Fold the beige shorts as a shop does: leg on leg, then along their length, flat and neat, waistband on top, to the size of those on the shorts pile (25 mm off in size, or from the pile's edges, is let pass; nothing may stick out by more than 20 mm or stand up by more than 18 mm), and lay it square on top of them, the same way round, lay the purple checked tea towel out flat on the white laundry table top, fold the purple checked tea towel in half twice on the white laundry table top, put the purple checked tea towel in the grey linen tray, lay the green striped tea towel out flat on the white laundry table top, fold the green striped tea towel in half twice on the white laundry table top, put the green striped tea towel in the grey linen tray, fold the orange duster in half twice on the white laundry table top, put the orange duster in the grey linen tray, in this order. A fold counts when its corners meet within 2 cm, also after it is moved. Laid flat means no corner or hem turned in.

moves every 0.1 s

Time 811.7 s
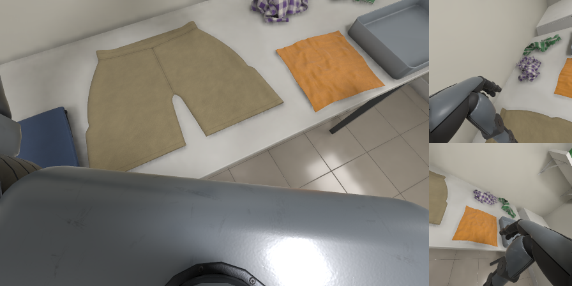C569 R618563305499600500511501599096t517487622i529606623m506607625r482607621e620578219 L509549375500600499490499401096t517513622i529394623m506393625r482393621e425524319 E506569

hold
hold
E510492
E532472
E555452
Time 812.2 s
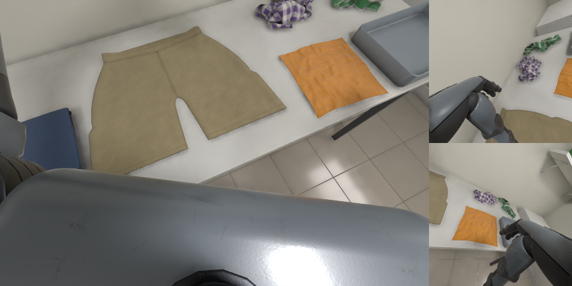C567 R621563299499600500515501599096t517487622i529606623m506607625r482607621e619578213 L515549374500600499485499401096t517513622i529394623m506393625r482393621e429524322 E508567

E563444
E550455
hold
hold
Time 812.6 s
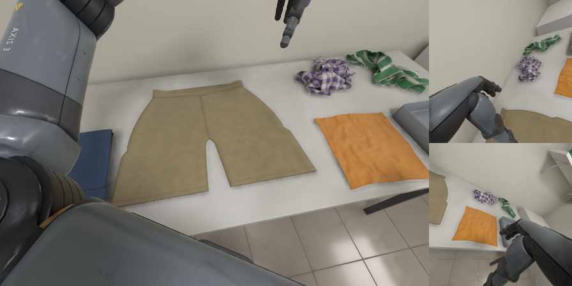C555 R632566268499600500537501593096t517487622i529606623m506607625r482607621e610582184 L545553364500600499464499407096t517513622i529394623m506393625r482393621e449527332 E521555

hold
hold
hold
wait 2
R500503500e500504500 L500503500e500503500
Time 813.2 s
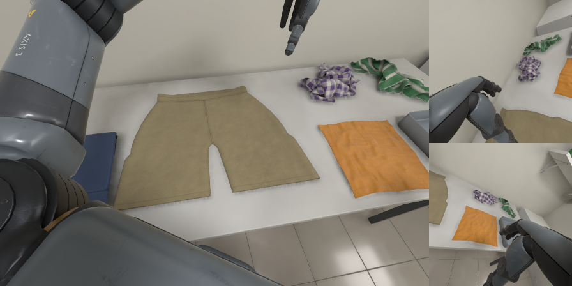C554 R632567266499600500538501592096t517487622i529606623m506607625r482607621e610582182 L547553363500600499462499407096t517513622i529394623m506393625r482393621e451527333 E522554

R500511500e500511500 L500511500e500511500
R500518500e500518500 L500518500e500518500
R500521500e500521500 L500521500e500521500
R500518500e501519500 L500518500e500519500
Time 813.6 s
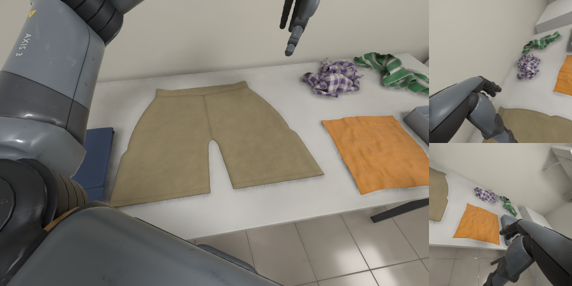C554 R632567266499600500538501592096t517487622i529606623m506607625r482607621e609581182 L547553363500600499462499407096t517513622i529394623m506393625r482393621e451526333 E522554

R500511500e501512500 L499511500e500513500
hold
L500500500
hold
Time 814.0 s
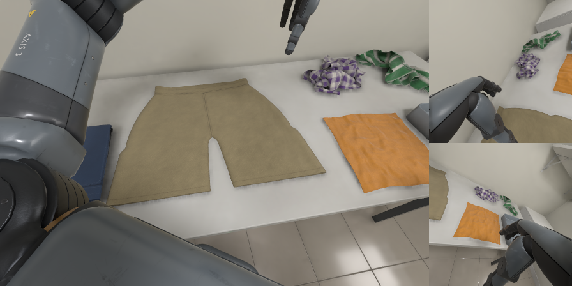C554 R633566266499600500538501592096t517487622i529606623m506607625r482607621e610582182 L547553363500600499462499407096t517513622i529394623m506393625r482393621e451527333 E522554

hold
hold
hold
L501501498499500499500
L504502494496499497500
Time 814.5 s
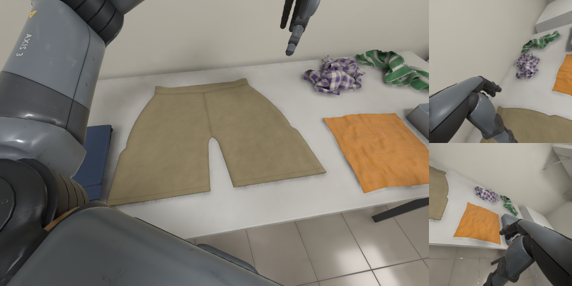C554 R632566266499600500538501592096t517487622i529606623m506607625r482607621e610582182 L547553362501600498463498407096t517513622i529394623m506393625r482393621e451528333 E522554

L507504491493499494500e500503501
L510505488490498492500e500503501
L513506483487497490500e500504501
L515505479484496488500e500505501
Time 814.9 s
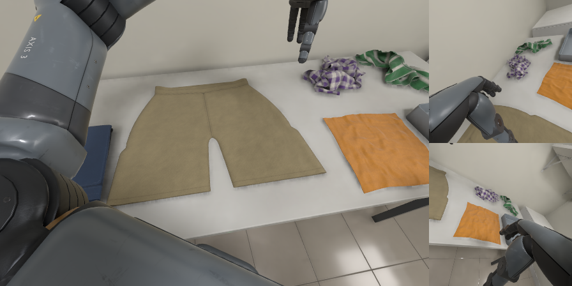C554 R632567266499600500538501592096t517487622i529606623m506607625r482607621e610582182 L553555355514597481465487407096t517513622i529394623m506393625r482393621e451529333 E522554

L517503476481494487500e499506501
L519501474477492485500e500508502
L521498472473491484500e500510502
L521493472469489484500e500511502
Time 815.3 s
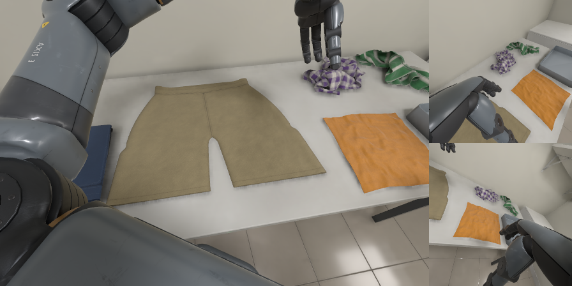C554 R632566266499600500538501592096t517487622i529606623m506607625r482607621e610581182 L562554342538578451471460413096t517513622i529394623m506393625r482393621e451532334 E522554

L521487473465487484500e499512502
L520481476461485484500e499513502
L519476481457483485500e499515502
L518472488453482487500e500515502
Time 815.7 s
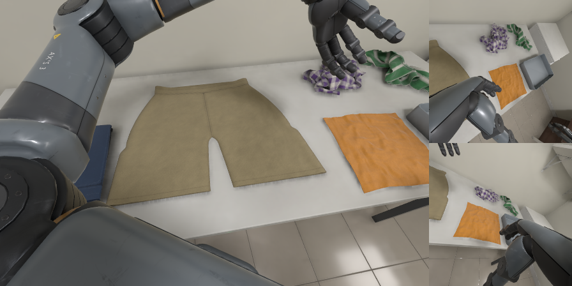C554 R633567266499600500538501592096t517487622i529606623m506607625r482607621e610582182 L572543331566528430476420445096t517513622i529394623m506393625r482393621e451538335 E522554

L516469496449481489500e498513501
L513468505446480491500e497516501
L510468517441480494500e498517500
L507471528439482496500e499517501
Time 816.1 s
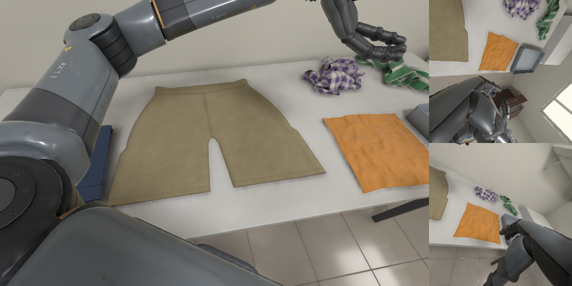C554 R633567266499600500538501592096t517487622i529606623m506607625r482607621e610582182 L578527336585469457474405517096t517513622i529394623m506393625r482393621e450544335 E522554

L505478538437482497500e498518500
L503483548435482497500e497516500
L500489556436482497500e497513500
L497495563438481497500e497513499
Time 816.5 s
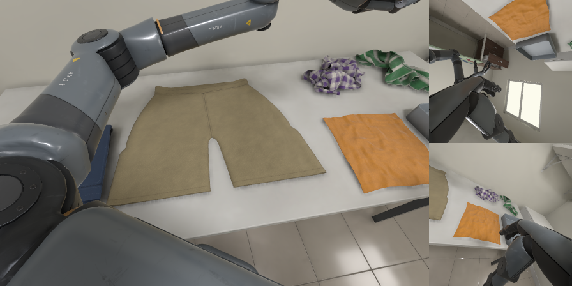C554 R632567266499600500538501592096t517487622i529606623m506607625r482607621e610582182 L580520361587456522458457580096t517513622i529394623m506393625r482393621e449550335 E522554

L494502569441478496500e496509499
L491511569445476498500e496502500
L488523563449476501500e496499500
L484534555452476502500e495499501
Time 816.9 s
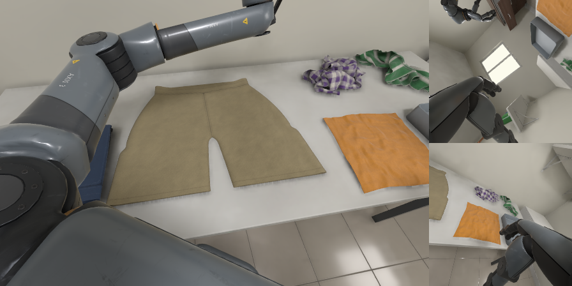C554 R632566266499600500538501592096t517487622i529606623m506607625r482607621e610582182 L576528392569498572430523568096t517513622i529394623m506393625r482393621e448551335 E522554

L481544546453477504500e496500500
L478551535456479506500e496500500
L475553527459479508500e497500500
L472551519464481509500e496499500
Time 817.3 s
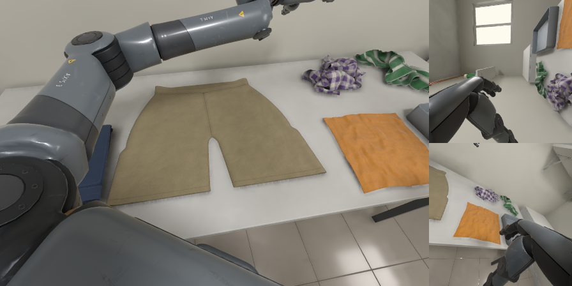C554 R632566266499600500538501592096t517487622i529606623m506607625r482607621e610582182 L565553406542554573412544518096t517513622i529394623m506393625r482393621e446551335 E522554

L470548511469483510500e494499499
L468544506473484511500e494499499
L469539502476487512500e496499499
L470535498478489512500e497500499
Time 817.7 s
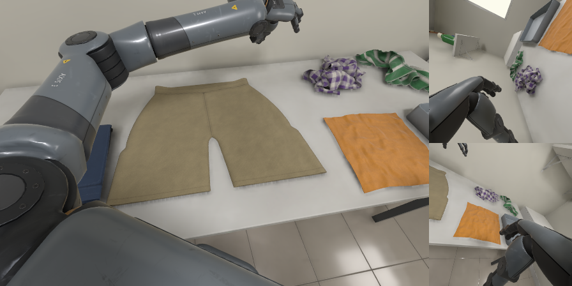C554 R633566266499600500538501592096t517487622i529606623m506607625r482607621e610582182 L551573408516584551406529483096t517513622i529394623m506393625r482393621e444551335 E522554

L472529494481491511500e496500499
L475525492483492509500
L479521491485494508500
L482516491488495507500
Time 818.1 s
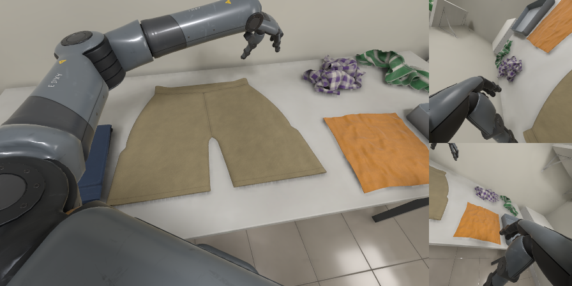C554 R632566266499600500538501592096t517487622i529606623m506607625r482607621e610582182 L539584404499596530406509468096t517513622i529394623m506393625r482393621e442551334 E522554

L486512491490496506500
L490509493492498505500
L493505495495499503500
L497502497
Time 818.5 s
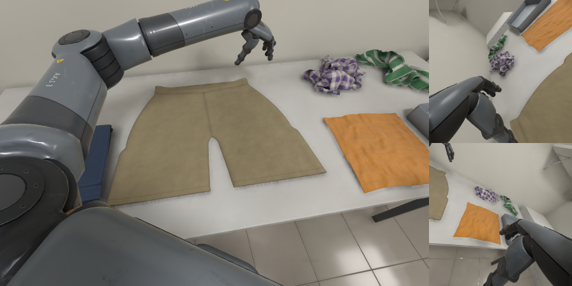C554 R632566266499600500538501592096t517487622i529606623m506607625r482607621e610582182 L535587401493598520407501464096t517513622i529394623m506393625r482393621e442550334 E522554

hold
hold
R496501504500497500500t500501500i500499500m500499500r500499500e501495499 L500501501r500501500
R492501509500493500500t500502501i500498501m500498500r500498500e502493498 L500501502t500498501i500502501m500502500r500502500
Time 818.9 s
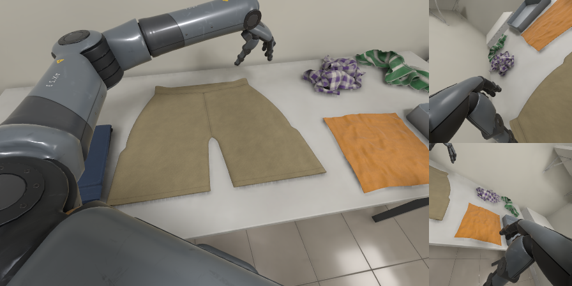C554 R631567267499600500535501594096t517488622i529605624m506607625r482606621e610581182 L535588401493598520407500464096t517513622i529394623m506393625r482394621e441551334 E522554

R488502515500489500500t500504501m500499500e504494501 L499502503t500496501m500501500r500502500
R486503519500486500500t500507502i500496501m500497500 L499503504499500500500t500498501m500502500r500502500
R485504520500484500500t500505501i500497501m500497500r500499500 L500503504t500495502i500502501m500503500r500502500
R485505519500484500500t500501500r500498500 L501503504t500498501i500503501r500502500
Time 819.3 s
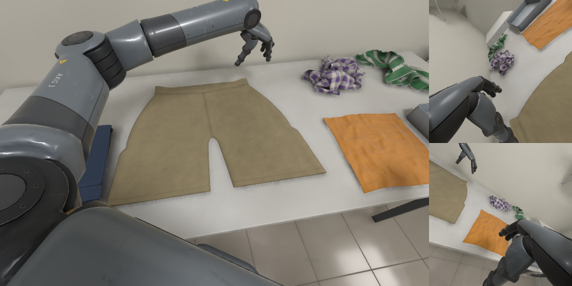C554 R625568275500600499514501599092t517494624i529602625m506603625r482604621e613578184 L535589403493598519407500464096t517508623i529396624m506396625r482396621e443551334 E522554

R485505518501485500500t500499500m500497500r500497500 L500503504t500497501m500501500r500503500
R484505518501484500500t499500500i500498500 L499504504t500494501i500505501m500501500r500504500
R485507518500484500500t500504501m500499500r500497500 L499504505t500499500i500501500r500503500
R485508518500485500500t500510502i500497501m500499501r500496500 L500505505t500496501i500502500m500503500r500503500
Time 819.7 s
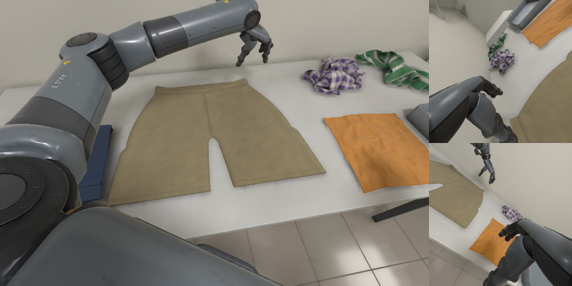C554 R619571283500600499490501599089t517495624i528600625m506601625r483601621e616576189 L535591405493598519407500464087t517504624i528404626m506397624r483400621e444552335 E522554

R485507518501485500500t500501500i500499500m500499500 L500505505t500501499i500496498
R486508517501485500500t500503500i500498500m500498500r500496500 L500505504t500498499i500498498m500505500r500503500
R486508516500484500500t500497499i500501499r500498500 L500505504m500505500
R485509516500484500500t500501499i500498499m500495500r500497500 L500505505t499498499m500505500r500503500
